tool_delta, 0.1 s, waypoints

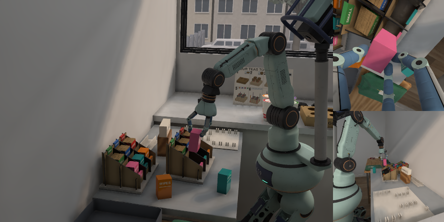R 158 524 1413, -16 99 3, 94 16 -29, 33, tips 0 -47 147, 12 7 147, -12 7 147. Base. Camera 750, 0 29 96, 100 -1 0

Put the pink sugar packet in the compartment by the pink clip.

R513501512500501500486t500506499i499496500m501496499 B500500500
